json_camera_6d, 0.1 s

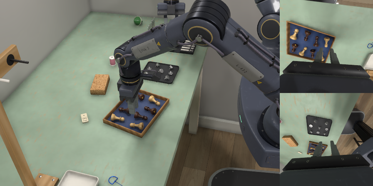R 129 -254 1378, 1 95 30, 100 2 -9, 27. L -22 51 1150, 6 77 63, -30 62 -73, 23. Camera 1670, -5 -77 -63
{"right": {"position": [0.129, -0.254, 1.378], "rotation": [0.089, -0.299, 0.950, 0.996, 0.018, -0.087], "gripper": 0.027}, "left": {"position": [-0.022, 0.051, 1.150], "rotation": [0.950, 0.146, -0.275, -0.305, 0.617, -0.726], "gripper": 0.023}}

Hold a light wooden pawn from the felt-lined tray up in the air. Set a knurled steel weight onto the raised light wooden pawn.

{"right": {"position": [0.126, -0.236, 1.378], "rotation": [0.369, -0.187, 0.911, 0.919, 0.222, -0.327], "gripper": 0.027}, "left": {"position": [-0.027, 0.077, 1.176], "rotation": [0.947, 0.159, -0.278, -0.316, 0.612, -0.725], "gripper": 0.023}}
